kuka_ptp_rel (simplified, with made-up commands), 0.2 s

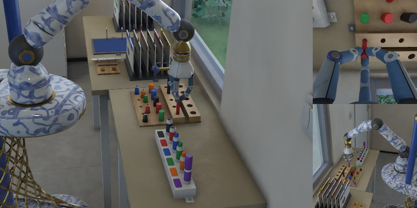R joints -29 41 -16 89 13 53 -74, 550 164 94, -2 0 -100, 13 99 0, 7, tips 0 -14 146, 9 5 146, -10 6 146. Torso joints 510. Base. Camera 758 -1243 867, -18 85 -49, 98 22 3

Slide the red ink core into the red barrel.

PTP_REL {A1 -0.04, A2 -1.78, A3 -0.21, A4 -0.76, A5 -0.72, A6 2.47, A7 0.45}
GRIP(0.0)
SET_thumb({thumb_x 0.0, thumb_y 2.1, thumb_z -1.1})
SET_index({index_x -2.5, index_y -1.3, index_z -1.6})
SET_middle({middle_x 2.3, middle_y -1.3, middle_z -1.6})
